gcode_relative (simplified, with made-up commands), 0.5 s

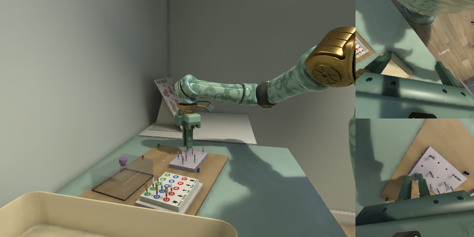R 273 -618 52, 0 0 -100, 0 100 0, 17. L 285 1 319, 0 0 -100, 0 100 0, 110. Base. Camera 611 65 335, -39 -89 -24, -92 40 0

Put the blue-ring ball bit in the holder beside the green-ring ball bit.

T1 G91 G1 X-0.4 Y0.0 Z4.1 A0.0 B0.0 C-0.1 S0.0
